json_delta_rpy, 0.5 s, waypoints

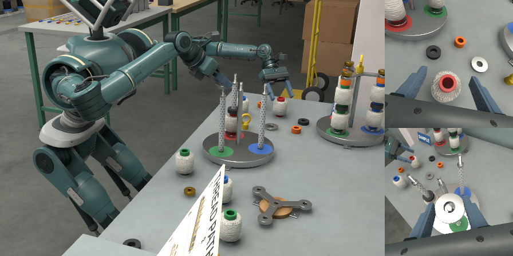R 512 -73 272, 48 56 -67, 76 -65 0, 49. L 630 368 89, 50 -56 -67, -74 -67 0, 77. Base. Camera 880 -1309 698, -32 85 -41, 93 36 0

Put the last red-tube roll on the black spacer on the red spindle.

{"right": {"position": {"x": 0.0, "y": 0.0, "z": -90.0}, "grip": 0.36}, "left": {"position": {"x": 0.0, "y": 0.0, "z": -46.0}, "rotation": {"roll": 0.6, "pitch": -0.3, "yaw": 0.0}, "grip": 0.34}, "base": {"forward": -0.3, "left": -0.2, "turn_left": 0.0}}
